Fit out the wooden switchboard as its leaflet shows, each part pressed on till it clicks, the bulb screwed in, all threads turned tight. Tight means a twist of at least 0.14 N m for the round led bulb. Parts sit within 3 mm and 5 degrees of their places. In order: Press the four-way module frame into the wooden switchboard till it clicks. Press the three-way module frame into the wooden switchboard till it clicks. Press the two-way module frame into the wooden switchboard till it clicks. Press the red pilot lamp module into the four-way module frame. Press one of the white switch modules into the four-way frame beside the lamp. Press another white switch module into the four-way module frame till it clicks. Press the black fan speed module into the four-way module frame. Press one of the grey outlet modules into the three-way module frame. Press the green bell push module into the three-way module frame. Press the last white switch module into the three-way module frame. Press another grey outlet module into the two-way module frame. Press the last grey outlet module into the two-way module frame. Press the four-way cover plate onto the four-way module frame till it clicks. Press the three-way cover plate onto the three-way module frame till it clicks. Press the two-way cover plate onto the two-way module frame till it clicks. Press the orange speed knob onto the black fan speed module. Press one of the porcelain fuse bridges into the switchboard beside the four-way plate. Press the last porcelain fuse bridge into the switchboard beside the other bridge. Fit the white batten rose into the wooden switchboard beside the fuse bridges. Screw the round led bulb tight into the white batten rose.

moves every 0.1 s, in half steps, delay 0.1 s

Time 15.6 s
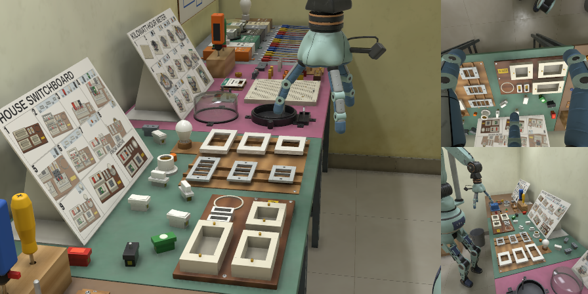C523 R544591502501600499427500432142t500418647i571541647m429541647e594479451

hold
B500500503
B500500509
B501499518
B501498528
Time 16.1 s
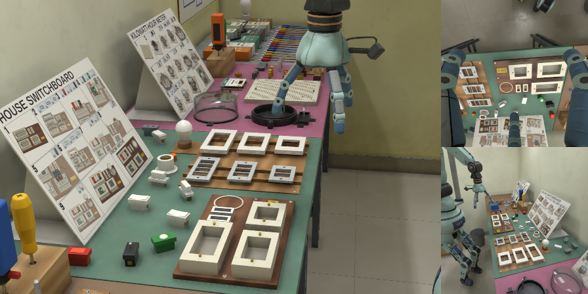C523 R543591501501600499428500431142t500418647i571541647m429541647e593479451

B501498538
B501498546
B502498553
B502497560
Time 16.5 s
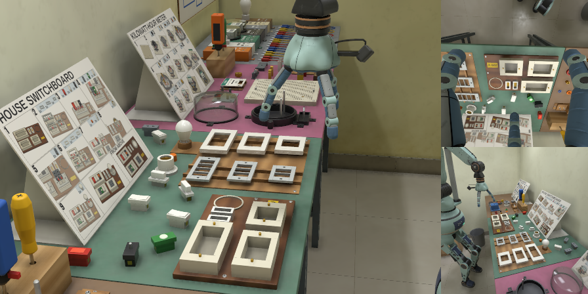C523 R536591494501600499437500422142t500418647i571541647m429541647e593479451

B502497566
B502497570
B502497574
B502496577
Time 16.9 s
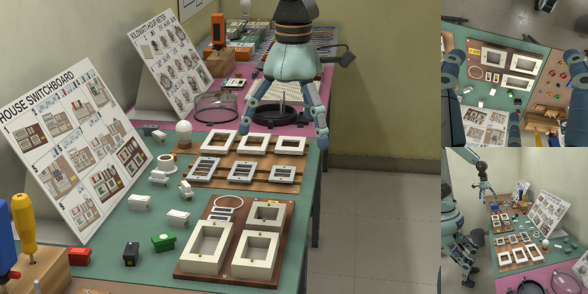C523 R527591481501600500454500411142t500418647i571541647m429541647e591479450

B503496580
B503496580
B502497580
B502497579
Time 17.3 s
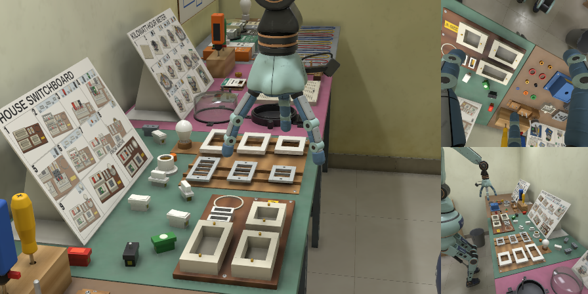C523 R520591463501600500477500403142t500418647i571541647m429541647e589479449

B502496576
B502496572
B502497568
B502497564
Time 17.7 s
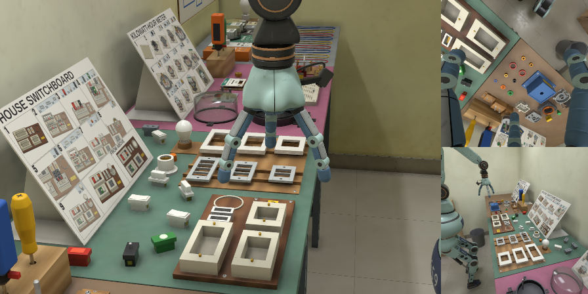C523 R517591445501600500500500400142t500418647i571541647m429541647e588479447

B502497556
B502498549
B502498542
B501499533
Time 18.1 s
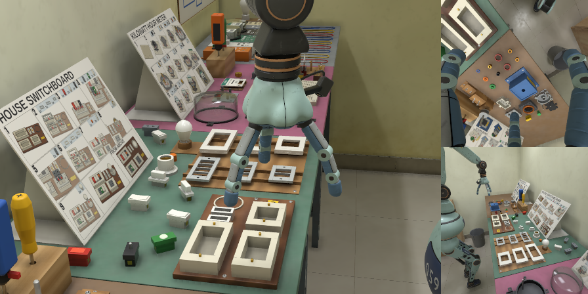C523 R518591432501600500516500401142t500418647i571541647m429541647e588479445

B500499524
B500499515
hold
hold
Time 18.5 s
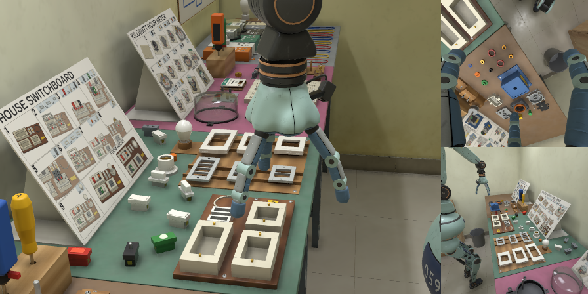C523 R519591427501600500523500403142t500418647i571541647m429541647e588479445

hold
hold
R495506527500502500500t500505500i495497500m505497500
R486514557500506500500t500512500i490494500m510494500
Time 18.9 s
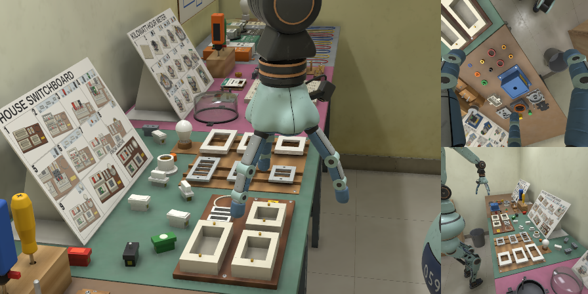C523 R519591427501600500523500403142t500418647i570541647m430541647e588479445

R477524588500518500500t500511500i490494500m510494500
R474530611500530500500t500509499i491495499m509495499
R471532619500538500500t500506500i491495500m509495500
R471532621502542500500t500505500i490495500m510495500
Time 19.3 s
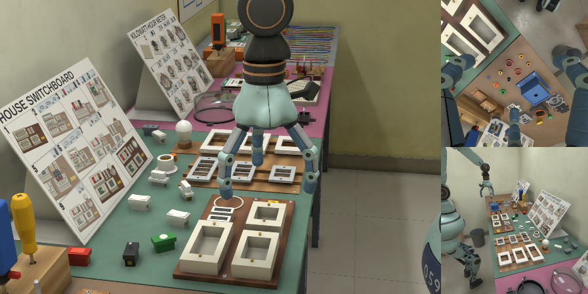C523 R513597448501600499506499400117t500432647i557533647m443533647e583480446

R469532622502548502500t500506500i496498500m504498500
R469532622502550502500t500507500i496498500m504498500
R470532623502554502500t500508500i496498500m504498500
R471530621502556502500t500501500i493496500m507496500
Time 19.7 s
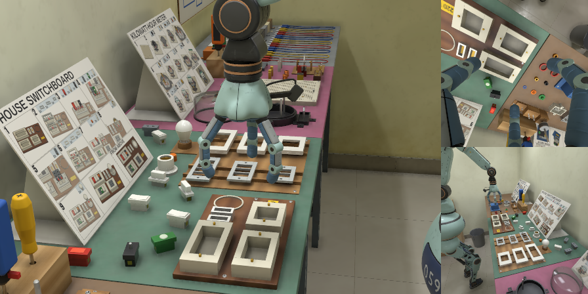C523 R506604474501600498470499404102t500440647i550529647m450529647e571484453

R472530623502556500500t500513500i477486497m523486497
R470532625502558500500t500502500i500499500m500499500
R470534623502560502500i506503500m494503500
R469534622502560502500
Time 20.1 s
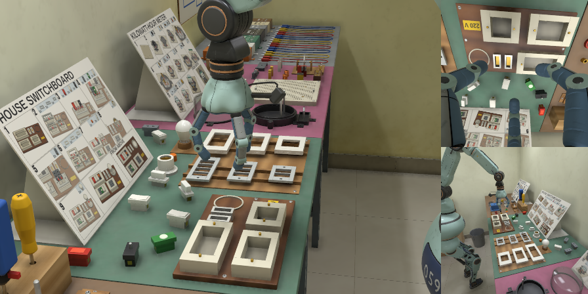C523 R500611500501600498434499425080t500447647i540523647m460523647e559492465

R470532623502560502500t500499500i505503500m495503500
R469532622502558502500
R470532623502556502500
R470532623502554502500
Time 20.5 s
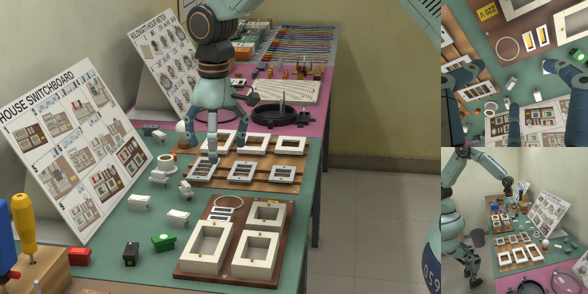C523 R493618527500600499408499461093t500445647i547527647m453527647e550503481

R469532622502552502500
R469534622502550502500
R471542617500544502500
R472554605500540502500
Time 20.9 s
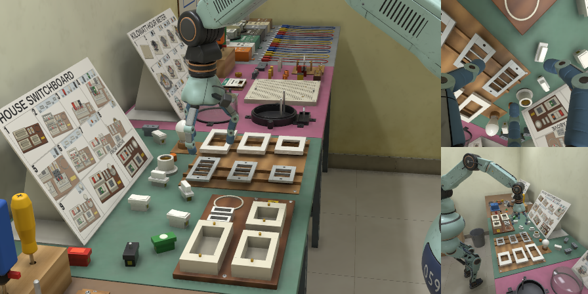C523 R486625553500600499400500498094t500445647i547527647m452527647e544521497

R478566579502534502500
R485572552502524502500
R493562526502512502500
R496548509
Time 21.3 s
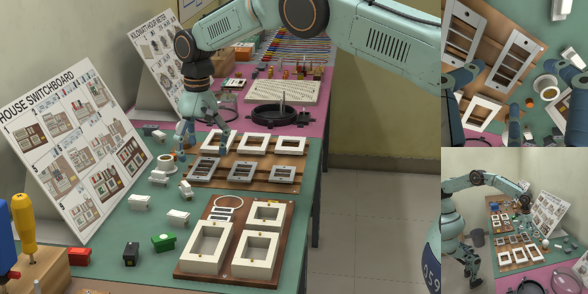C523 R483639568499600499402499520094t500445647i547527647m452527647e540544510

R498524500
hold
hold
R498504498500502500500
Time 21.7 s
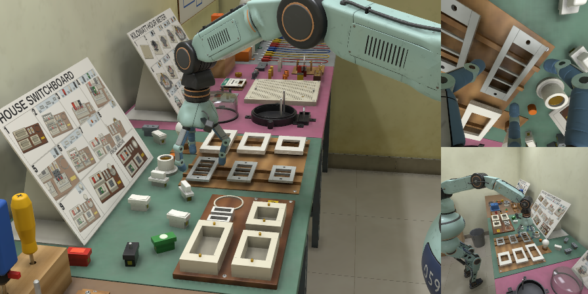C523 R482644569499600500402499520094t500445647i547527647m452527647e540549511

R497508496
R498514498
R500516498
R500514500
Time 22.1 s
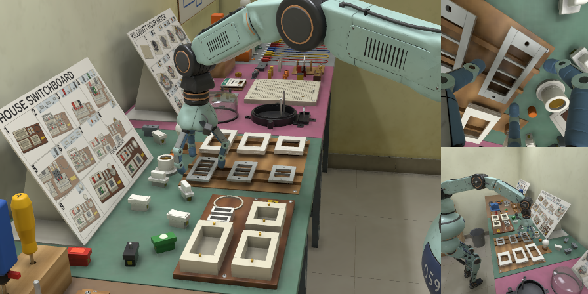C523 R482646569499600500402499521094t500445647i547527647m452527647e539550511

R500508500
R500506500
R500506500
hold
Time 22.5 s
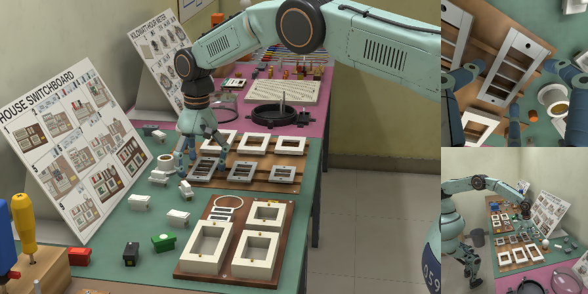C523 R482648568499600500402499521094t500445647i547527647m452527647e539551511

hold
hold
Rt500510500i487493500m513493500
hold
hold
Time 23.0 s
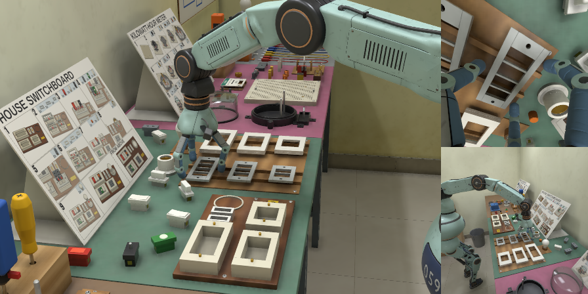C523 R482648568499600500402499521088t500448647i545526647m455526647e539552511

Rt500504500i494497500m506497500
Rt500506499i493495499m507495499
Rt500508498i492493498m509493498
Rt500510498i492493498m510491498
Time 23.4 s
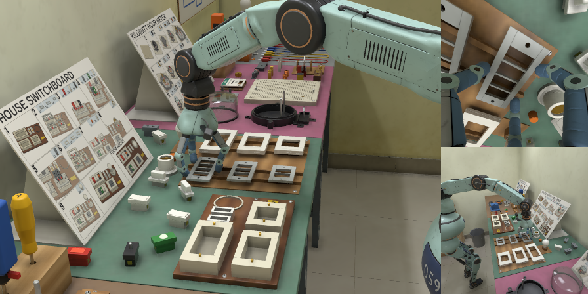C523 R482648568499600500402499521071t500453647i535521647m464522647e539552511

Rt500511497i492492497m510490497
Rt500513498
Rt500515498i493492498m508490497
hold
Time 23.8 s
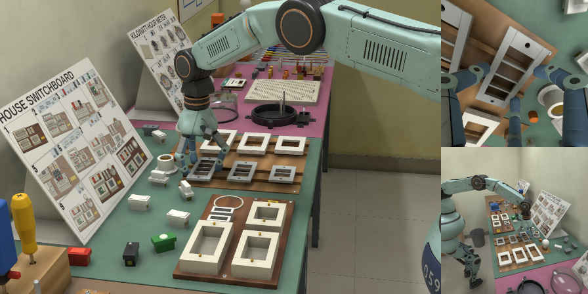C523 R482648568499600500402499521067t500453646i533520646m467520647e539552511

hold
R500474498
R500448488
R502436455
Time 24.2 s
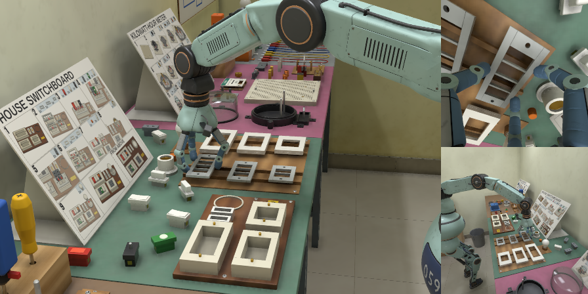C523 R482644568499600500402499521067t500453646i533520646m467520647e539550511

R504438420
R505460395502500500500
R505484381
R504498375
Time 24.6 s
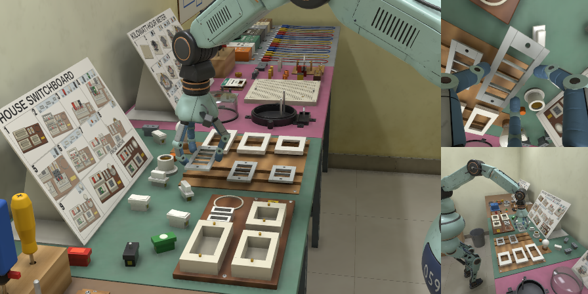C523 R483634550498600502402498521067t500453646i533520646m467520647e540530501

R504500377
R505500375
R506500379
R506500377500500500500
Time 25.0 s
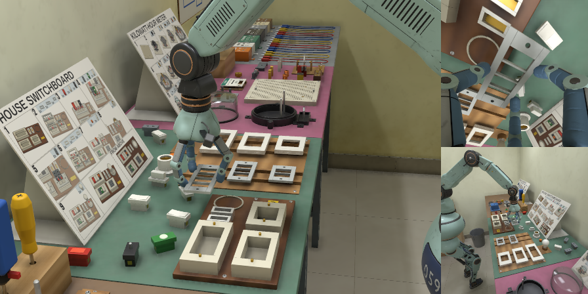C523 R484634522499600502402498521067t500453646i533520646m467520647e540516485

R504500379
R504500377
R504502379
R504506398
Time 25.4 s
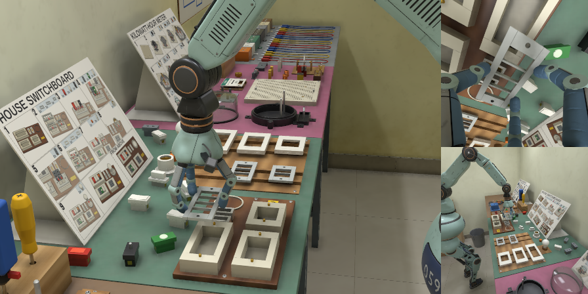C523 R486634496498600503402498521067t500453646i533520646m467520647e541508471

R503512418
R502522447
R499526474
R499518492
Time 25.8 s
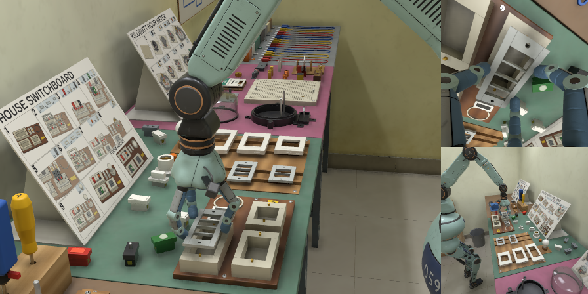C523 R487637480499600503402498521067t500453646i533520646m467520647e540506462

hold
hold
hold
R502500500
R502500500500500498500
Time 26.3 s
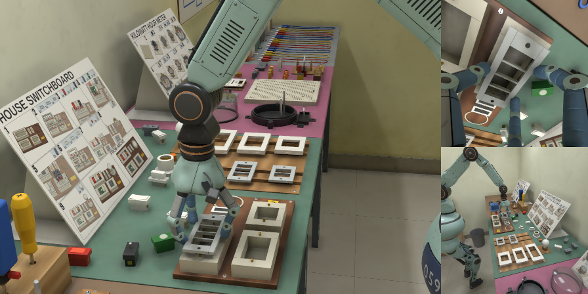C523 R487639480499600502402498521067t500453646i533520646m467520647e539508462

R502502500
R500506500
R500508500
R500506500
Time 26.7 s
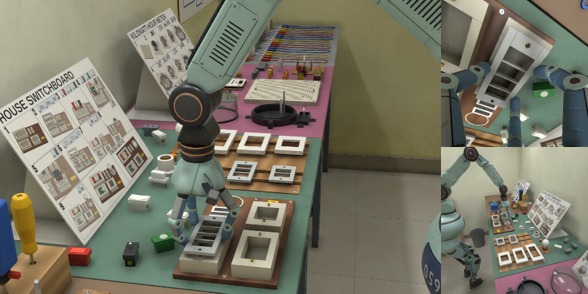C523 R487640480499600502402499521067t500453646i533520646m467520647e539508462

R500504500
R500504500
hold
hold
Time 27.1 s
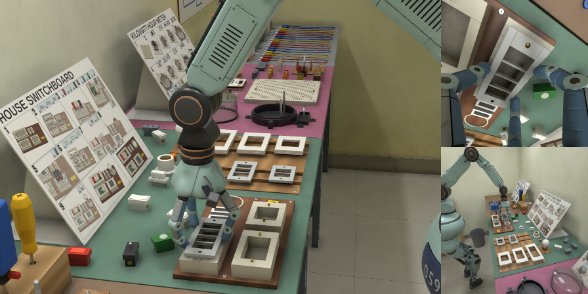C523 R487641480499600502402499521067t500453646i533520646m467520647e538509463

Rt500492500i510505500m490505500
Rt500485499i522513500m477513500
Rt500480498i523513499m477513499
Rt500493500i522513498m481511498
Rt500504501i508504499m496502499
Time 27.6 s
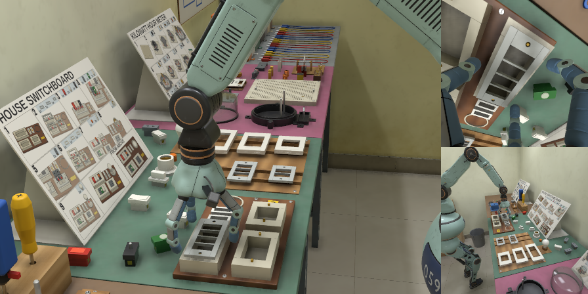C523 R487641480499600502402499521109t500437645i553532646m446532647e538509463

Rt500509501i498498500m503498500
Ri493496501m506496501
Rt500503500i494496501
hold
